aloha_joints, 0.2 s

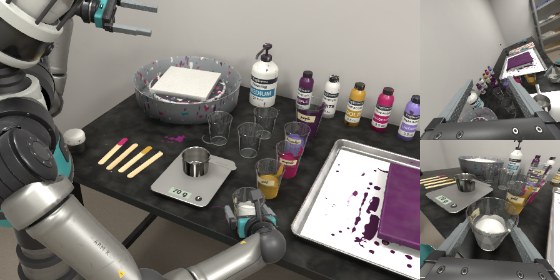R joints 32 25 -32 71 -81 64 -78, 478 -16 35, 16 90 -41, 98 -18 0, 80. L joints -1 43 68 129 -85 83 -36, 328 376 397, 93 -33 -14, -36 -84 -40, 80. Torso joints 191. Camera 142 -762 783, 25 79 -56, 96 -29 2
[-0.015, 0.751, 1.192, 2.244, -1.488, 1.451, -0.621, 1.00, 0.552, 0.443, -0.564, 1.242, -1.413, 1.112, -1.358, 1.00, 0.191]

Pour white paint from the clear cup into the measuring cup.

[-0.015, 0.751, 1.192, 2.244, -1.487, 1.451, -0.621, 1.00, 0.549, 0.443, -0.565, 1.244, -1.414, 1.109, -1.357, 1.00, 0.191]
